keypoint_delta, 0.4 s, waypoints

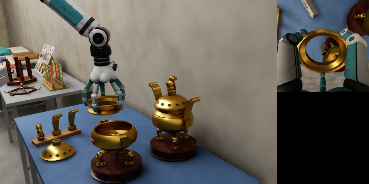R -149 359 1118, -1 100 2, 23 2 -97, 131, tips 0 -77 148, 68 -23 147, 43 58 147, -43 59 147, -70 -24 147. Base. Camera 587, -2 28 96, 100 6 0

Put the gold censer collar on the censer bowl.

R529500405515501488489499512t500528501i456511496m477467497r521463497l545514496 B500500500
